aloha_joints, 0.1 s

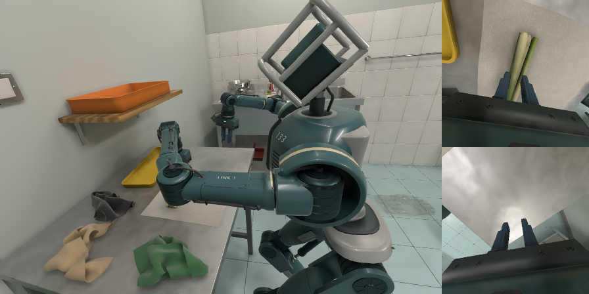R joints 74 75 -59 120 88 -101 -25, 395 -339 911, 14 -2 -99, 92 -37 14, 26. L joints 89 6 -81 70 86 -98 -25, 512 -17 881, 0 -1 -100, -100 -3 0, 24. Torso joints 274. Base. Camera 121 606 1330, 28 -86 -42, -96 -26 -10
[1.561, 0.103, -1.418, 1.213, 1.507, -1.702, -0.438, 0.22, 1.299, 1.308, -1.026, 2.096, 1.535, -1.759, -0.441, 0.24, 0.274, 0.000, 0.000, 0.000]

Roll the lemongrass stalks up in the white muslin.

[1.561, 0.106, -1.418, 1.212, 1.508, -1.702, -0.442, 0.22, 1.302, 1.292, -1.028, 2.090, 1.530, -1.764, -0.437, 0.24, 0.273, 0.000, 0.000, 0.000]
